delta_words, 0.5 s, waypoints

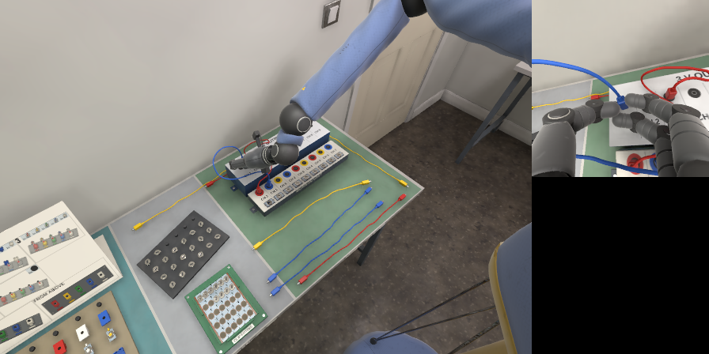R -113 797 691, -54 70 47, 81 30 50, 0, tips 0 -12 159, 15 15 162, -15 -1 156. Base. Camera 921, -3 79 62, 100 4 0

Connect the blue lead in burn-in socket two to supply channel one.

R left 15 down 18 away 14 tipaway 0t500520486i500473483m500492495 B500500500
